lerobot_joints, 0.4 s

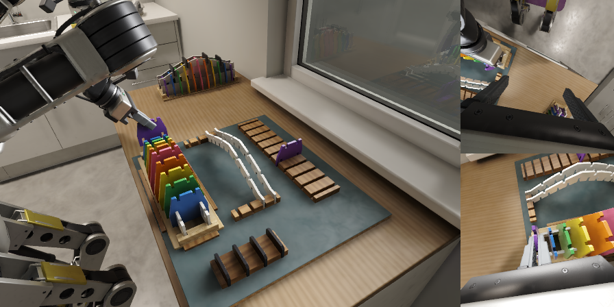R joints 112 20 -114 126 -115 82 122, 413 -72 134, 57 -13 -81, -22 -97 0, 5. L joints 120 32 -93 101 -62 98 -110, 391 104 294, 0 0 -100, 0 100 0, 110. Torso joints 348. Base. Camera 179 -728 528, 48 63 -61, 77 -64 -5
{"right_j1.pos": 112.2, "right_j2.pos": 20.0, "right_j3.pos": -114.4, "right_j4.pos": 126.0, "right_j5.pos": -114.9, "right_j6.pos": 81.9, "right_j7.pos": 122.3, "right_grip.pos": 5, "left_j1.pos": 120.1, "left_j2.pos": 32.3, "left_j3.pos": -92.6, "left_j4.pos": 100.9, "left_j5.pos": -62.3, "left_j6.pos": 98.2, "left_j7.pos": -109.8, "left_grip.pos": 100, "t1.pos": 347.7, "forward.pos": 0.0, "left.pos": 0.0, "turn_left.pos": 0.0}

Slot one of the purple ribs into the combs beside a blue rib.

{"right_j1.pos": 111.4, "right_j2.pos": 19.6, "right_j3.pos": -115.2, "right_j4.pos": 125.8, "right_j5.pos": -116.3, "right_j6.pos": 81.8, "right_j7.pos": 122.5, "right_grip.pos": 0, "left_j1.pos": 120.1, "left_j2.pos": 32.3, "left_j3.pos": -92.6, "left_j4.pos": 100.9, "left_j5.pos": -62.3, "left_j6.pos": 98.2, "left_j7.pos": -109.8, "left_grip.pos": 100, "t1.pos": 347.6, "forward.pos": -0.1, "left.pos": 0.1, "turn_left.pos": 0.0}
